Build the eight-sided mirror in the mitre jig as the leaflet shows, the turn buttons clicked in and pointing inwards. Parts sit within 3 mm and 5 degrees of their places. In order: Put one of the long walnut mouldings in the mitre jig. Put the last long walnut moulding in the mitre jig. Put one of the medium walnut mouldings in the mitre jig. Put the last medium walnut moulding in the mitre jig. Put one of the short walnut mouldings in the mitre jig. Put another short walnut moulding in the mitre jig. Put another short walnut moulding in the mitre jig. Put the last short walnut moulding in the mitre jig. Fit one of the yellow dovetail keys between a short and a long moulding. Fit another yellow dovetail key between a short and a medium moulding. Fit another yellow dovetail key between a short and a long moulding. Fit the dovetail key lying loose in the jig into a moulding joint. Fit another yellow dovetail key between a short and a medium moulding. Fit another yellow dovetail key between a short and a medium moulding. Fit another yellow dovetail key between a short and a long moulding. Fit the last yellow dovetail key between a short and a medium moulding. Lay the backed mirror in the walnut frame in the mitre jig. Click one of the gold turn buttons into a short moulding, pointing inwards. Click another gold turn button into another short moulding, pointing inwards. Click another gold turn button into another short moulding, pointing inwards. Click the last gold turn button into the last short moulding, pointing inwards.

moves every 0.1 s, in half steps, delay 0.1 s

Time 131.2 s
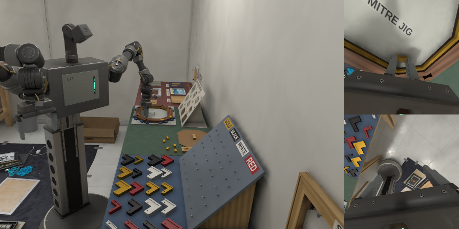C521 R379619489500600500434500425110e317543497 L458704754500600500542500409033e432577761

hold
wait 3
L498496500
L498490500
L498480500
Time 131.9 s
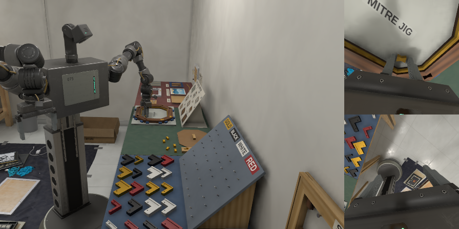C521 R379619489500600500434500425110e317543497 L458703754500600500542500409033e432576761

L498470498
L496464497
L496468497
L498478498
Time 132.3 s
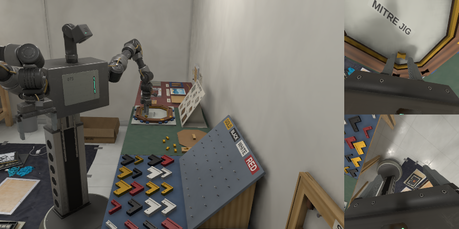C521 R379619489500600500434500425110e317543497 L458697754500600500542500409033e430570760

L498490498
hold
hold
hold
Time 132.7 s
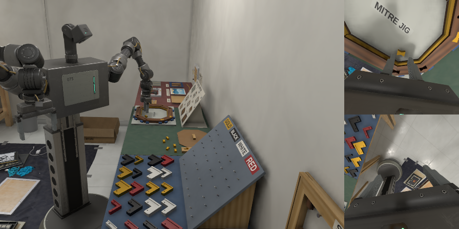C521 R379619489500600500434500425110e317543497 L458695754500600500542500409033e429570759

hold
hold
hold
L496498497
hold
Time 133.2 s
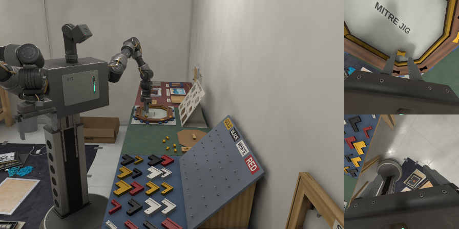C521 R379619489500600500434500425110e317543497 L458695754500600500542500409033e430570759

hold
hold
L498492498
L498486500
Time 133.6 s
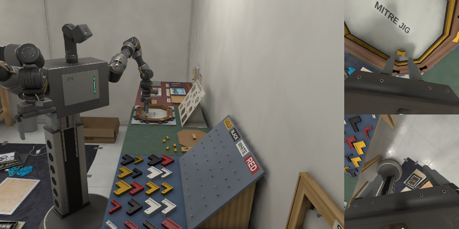C521 R379619489500600500434500425110e317543497 L458695754500600500542500409033e429569759

L498474500
L498462500
L498446498
L498436498
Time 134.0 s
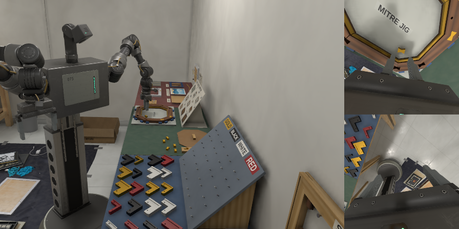C521 R379619490500600500434500425110e317543497 L458687754500600500542500409033e427562757

L498436498
L498444500e476464486
L498462500e481478491
L498476500e491486494
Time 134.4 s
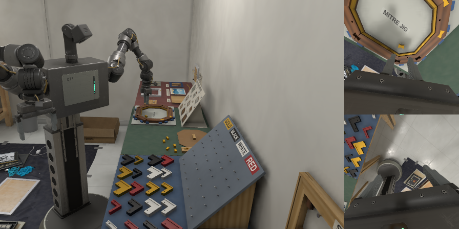C521 R379620489500600500434500425110e317543497 L458675754500600500542500409033e422554754

Le498494498
hold
hold
R497498504
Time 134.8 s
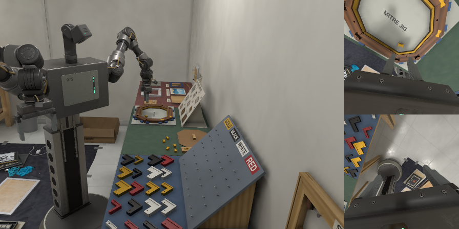C521 R379619489500600500434500425110e317543497 L458674754500600500542500409033e421553753

hold
hold
L497496495
L497496495500500498500
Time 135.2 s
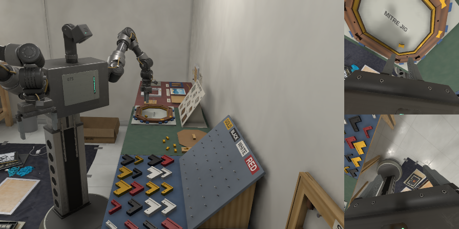C521 R379619490500600500434500425110e317543497 L458674754500600500542500409033e421553753

hold
hold
hold
L498500500
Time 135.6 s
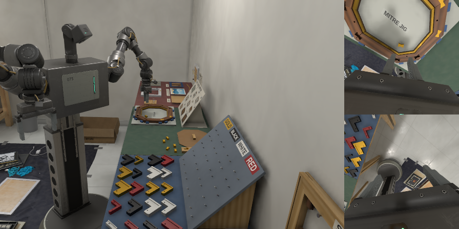C521 R379619489500600500433500425110e317543497 L458674753501600500542500409033e421553753

L498502500500502500500
L496504497497504504500
L493510491495508507500e511514506
L491518480490516510500e512528512
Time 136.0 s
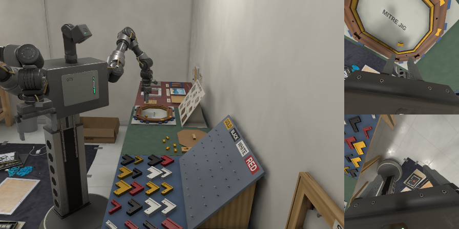C521 R379619489500600500434500425110e317543497 L458675752498600499539500408033e422554754

L490526464485524516500e519542519
L487532445482530521500e535556522
L489534423478534523500e547566520
L492534403471538526500e560576518
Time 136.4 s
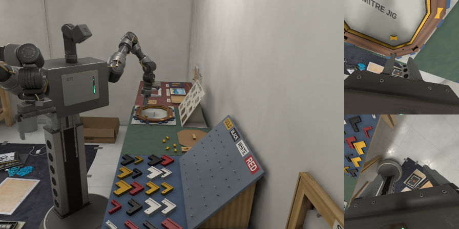C521 R379619490500600500434500425110e317543497 L456681741483598487520491402033e428565758

L494528391471542526500e573584510
L495518384471548526500e585588502
L496506378471552526500e595590490
L498496380474554524500e601584479
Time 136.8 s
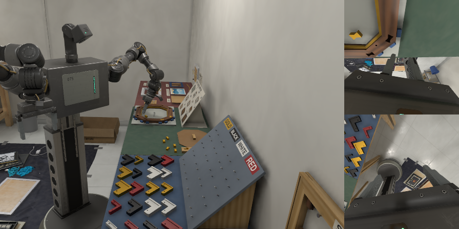C521 R379619490500600500434500425110e317543497 L455685718459588477491471405033e444583759

L502490381476552520500e608578461
L511490384482548513500e610568448
L531496388489540504500e613560434
L556504388495532493500e611544417
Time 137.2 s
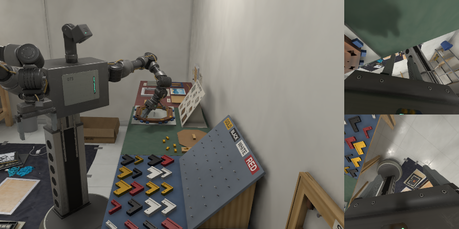C521 R379619489500600500433500425110e317543497 L459684693443581484462457418033e467598749

L578506387499522484500
L590498387500518478500
Re502498500 L591486392500514474500e586490401
L593472394501512468500e576468399
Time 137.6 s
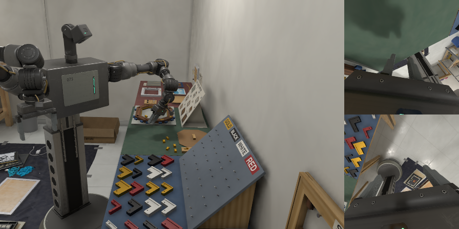C521 R379619489500600500434500425110e317543497 L477684670453588492445464425033e488601729

L593458396504512464500e568450396
L585450403504510466500e554442398
L577446418504508466500e537440411
L569444430503506468500e527438425
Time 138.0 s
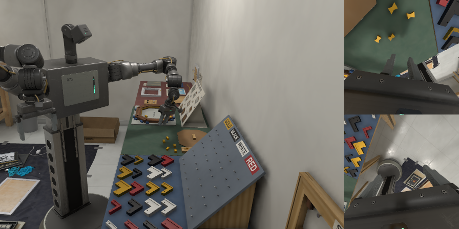C521 R379620489500600500434500425110e317543498 L496674650475597497433481429033e500590709

L559444441503504470500e518438430
L549448451502502474500e510442443
L539454460502500478500e504452454
L530462469501500484500e500460464
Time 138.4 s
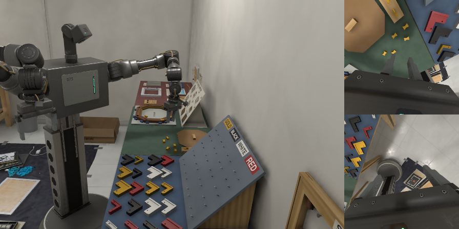C521 R379619489500600500434500425110e317543498 L507663639494600500429496430033e502578697

L520472479500500488500
L508486491
L500494498
hold
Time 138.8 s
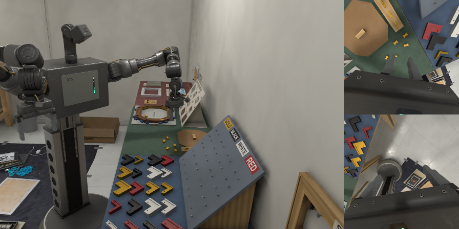C521 R379619489500600500434500425110e317543498 L510659636499600500429499430033e502574694

hold
hold
L491506515500496498500
L484510532500492498500
L474518556500484500500
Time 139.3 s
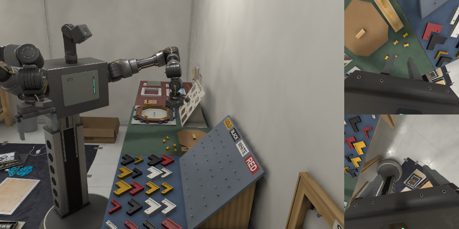C521 R379620489500600500434500425110e317543498 L509660638500600500430500428033e501575697

L467524578500478500500
L460530591500474500500
L460530591500474500500
L461530589500474500500
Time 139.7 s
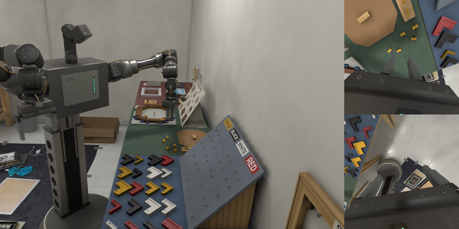C521 R379619489500600500434500425110e317543498 L502665654500600500443500418033e496584715

L461528589502474500500e457538584
L464524579502478500500e456522568
L472520560502482500500e465516551
L482514533500490500500e479510529
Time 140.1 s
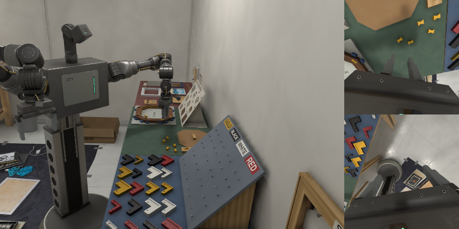C521 R379619489500600500434500425110e317543498 L495671671500600500458500409033e487591730

Le492500509
hold
L498498500502500500500
hold
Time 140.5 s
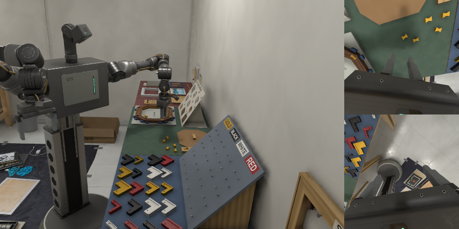C521 R379619489500600500434500425110e317543498 L494672673500600500460500408033e486591732

L496500501500498500500
L499504496500494500500
L500512488500488500500
L503526472500476500500e526482466
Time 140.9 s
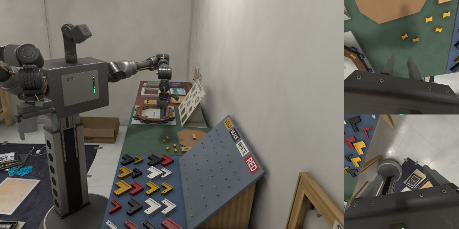C521 R379619489500600500434500425110e317543498 L494673673500600500463500407033e487589730

L505540456500460500500e538486442
L508560442500448500500e550488419
L509578435500442500500e554514408
L507584448498452500500e541540428
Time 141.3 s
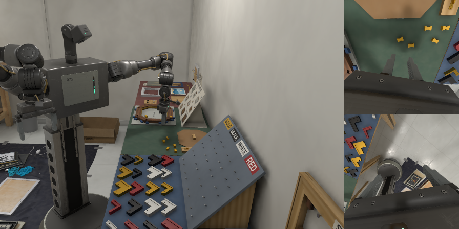C521 R379619489500600500434500425110e317543498 L495683663500600501493501400033e497588714

L501582470498470498500e526554456
L500564486498484498500e514548478
L499540496e505534493
L498520500e500520500
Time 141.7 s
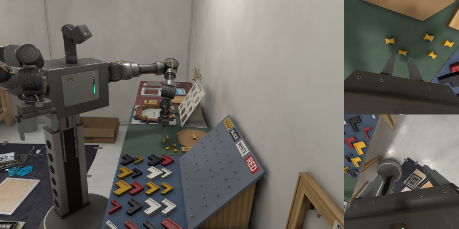C521 R379619489500600500434500425110e317543498 L496698657500600501514501401033e501598708

L498508502
hold
hold
hold
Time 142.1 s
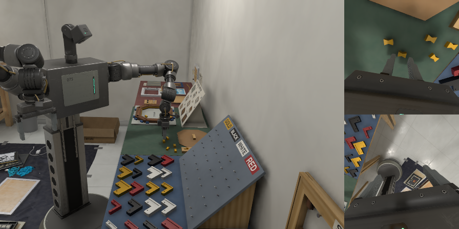C521 R379619489500600500434500425110e317543498 L496700657500600501513501401033e501599708

hold
L500498502
hold
L500500502
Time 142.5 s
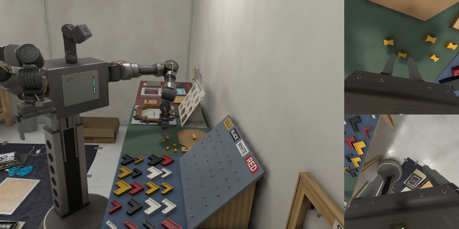C521 R379619489500600500434500425110e317543498 L496700657500600501513501401033e501599709

hold
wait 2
L498492502500500500523
L495484507500498500500
Re502500498 L485478528500490500500e481506537
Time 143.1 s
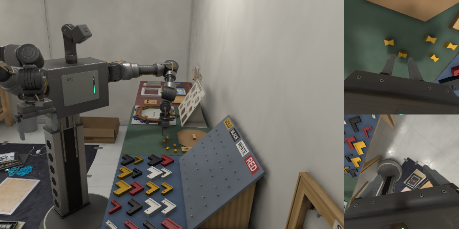C521 R379619489500600500434500425110e317543498 L496699658500600501514501401048e500598710

L473478552500480500500
L459484584500470500500
L452492603500462500500
L446498615500458500500
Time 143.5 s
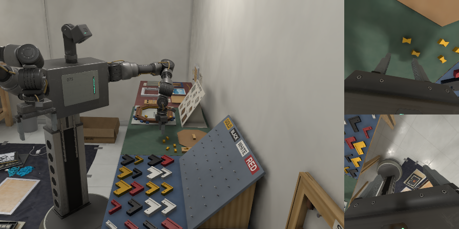C521 R379619489500600500434500425110e317543497 L489695673500600500534501406056e489601728

L444500612500458500500
L443500612500458500500
L444500612500458500500e374492594
L444500616500456500500e371468582
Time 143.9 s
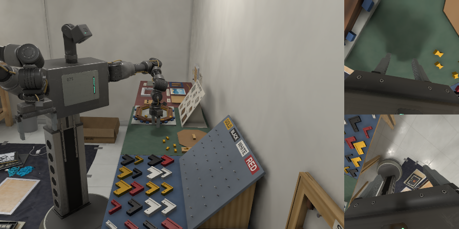C521 R379619489500600500434500425110e317543497 L477695697500600500561500421056e463602751

L446500617502456500500
L446498615502458500500
L446498615500458500500e357478543
L444500612500458500500e361484529
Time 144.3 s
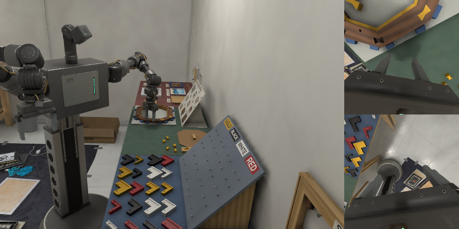C521 R379619489500600500434500425110e317543498 L466695721499600500583501444056e434595763

L444502614500456500500e367484518
L444502614500458498500e379484506
L444500614500458498500e401470497
L444500614500458500500e445440491
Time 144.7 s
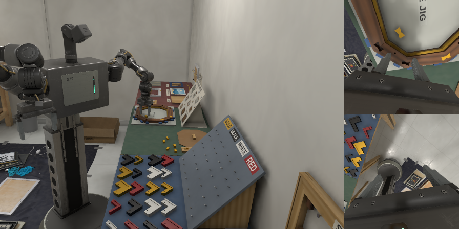C521 R379619489500600500434500425110e317543497 L454696746500600499596500472056e408591765

L447498609502458500500e480422488
L453498598502462500500e496432489
L460498580500470500500e508452491
L473498554500480500500e513468494
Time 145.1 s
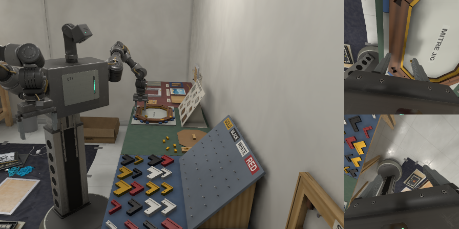C521 R379619490500600500434500425110e317543497 L445696766499600499600501499056e405577763

L480498533502486498500e519478495
L489498514
hold
L498500500500500500500
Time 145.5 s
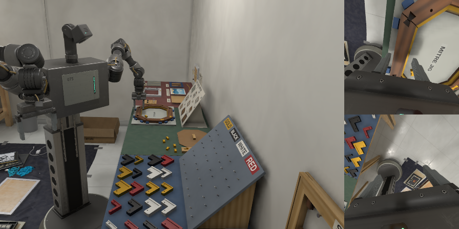C521 R379619489500600500433500425110e317543497 L442695771500600500600500505056e407574762

hold
L498502500
L498510500
L498520498
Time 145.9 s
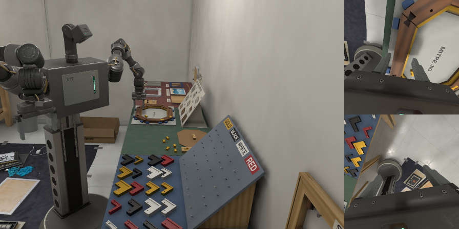C521 R379619489500600500434500425110e317543497 L442696771500600500600500505056e407575762

L498534498
L498542498
L498536498
L498524500
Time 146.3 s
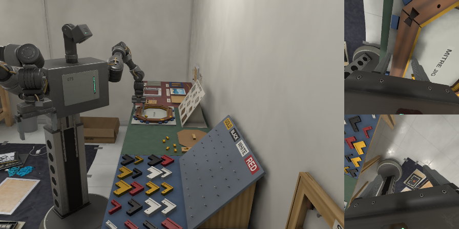C521 R379619489500600500434500425110e317543497 L442704771500600500600500505056e409581764

L498512500
L498504498
hold
hold
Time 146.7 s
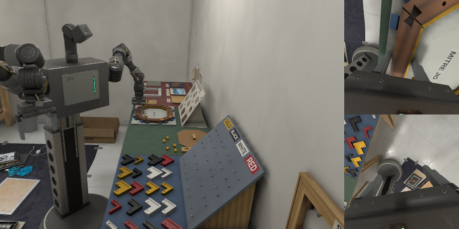C521 R379619489500600500434500425110e317543497 L442705771500600500600500505056e409583764

hold
hold
hold
L498500498
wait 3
L498498498500500500484
hold
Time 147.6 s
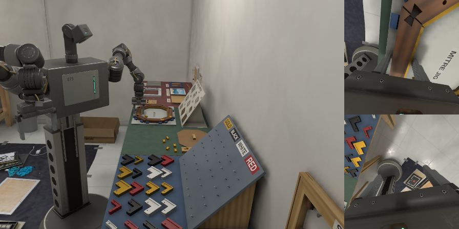C521 R379619489500600500434500425110e317543497 L442706771500600500600500505056e409583764

hold
L498500500
hold
L500500500500500500492
hold
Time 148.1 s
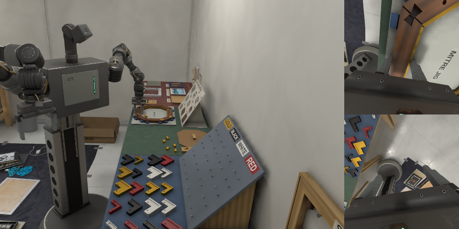C521 R379619489500600500434500425110e317543497 L442705771500600500600500505046e409582764

hold
hold
L498496500
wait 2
L498498498
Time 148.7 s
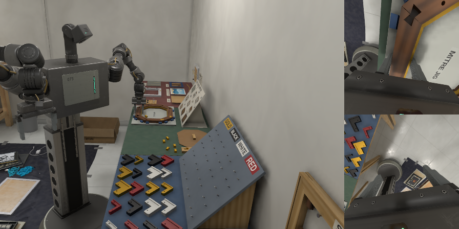C521 R379619489500600500434500425110e317543497 L442705771500600500600500505046e409582764

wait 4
L496502499500502500500
L496504499
hold
L498502498
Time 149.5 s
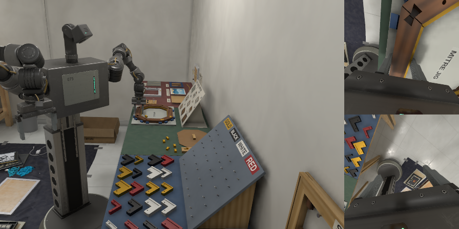C521 R379619489500600500434500425110e317543497 L442705771500600500600500504046e409582764

hold
hold
L498502498500500500510
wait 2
L498500500
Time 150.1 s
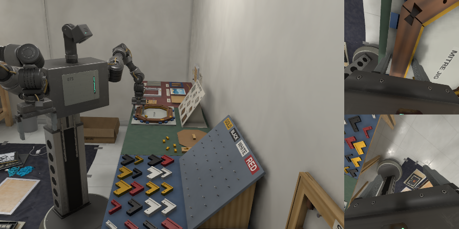C521 R379619489500600500434500425110e317543497 L442706770499600500600501504056e409583764

L498494500
L498488500
L498476498
L498464498
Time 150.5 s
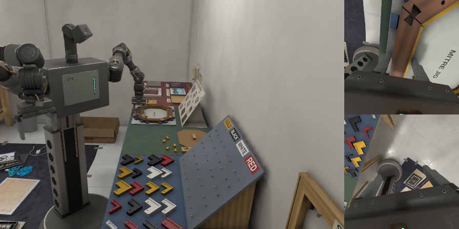C521 R379619489500600500434500425110e317543497 L442703770500600500600500504056e409580764

L508458479500508500500
L527458450500518500500
L546470419500528500500
L558484398500536500500e561496498
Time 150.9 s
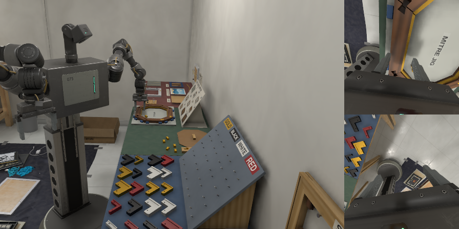C521 R379619489500600500434500425110e317543497 L447695761499600500600501493056e413573762

L564496387500540500500
L564500383500540500500
L564500385500540500500
L564500383498540500500e604534485
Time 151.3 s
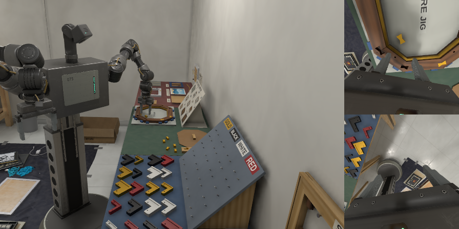C521 R379619489500600500434500425110e317543497 L462694737499600501593501464056e432575761

L562500385498540500500
L564500387500540500500
L564500385500540500500
L564502385500540500500
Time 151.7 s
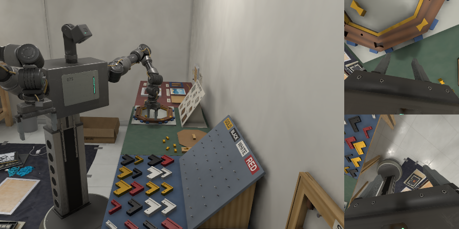C521 R379619489500600500434500425110e317543497 L476694713499600500579501438056e456584754

L564502387500540500500
L563500389498540498500
L561500389498538498500
L561502389500538500500
